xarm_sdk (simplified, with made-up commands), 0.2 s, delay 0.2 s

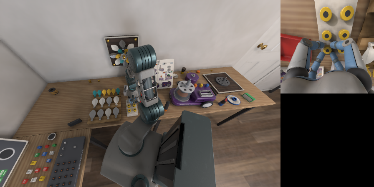R 198 -337 61, 0 0 -100, 96 -29 0, 33, tips 0 -26 156, 26 0 156, 0 26 156, -25 0 156. Base. Head -69 52. Camera -33 93 782, 22 -57 -79, -93 -36 0
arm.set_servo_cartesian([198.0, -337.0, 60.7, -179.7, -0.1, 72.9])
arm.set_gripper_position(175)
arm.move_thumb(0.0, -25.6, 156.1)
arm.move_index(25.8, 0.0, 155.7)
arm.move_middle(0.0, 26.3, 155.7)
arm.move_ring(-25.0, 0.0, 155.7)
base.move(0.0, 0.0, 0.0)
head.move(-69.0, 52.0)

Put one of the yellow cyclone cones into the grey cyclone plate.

arm.set_servo_cartesian([197.7, -336.8, 61.1, -179.8, 0.0, 72.9])
arm.set_gripper_position(218)
arm.move_thumb(0.0, -29.6, 157.3)
arm.move_index(31.1, 0.0, 158.2)
arm.move_middle(0.0, 30.9, 157.9)
arm.move_ring(-30.8, 0.0, 158.3)
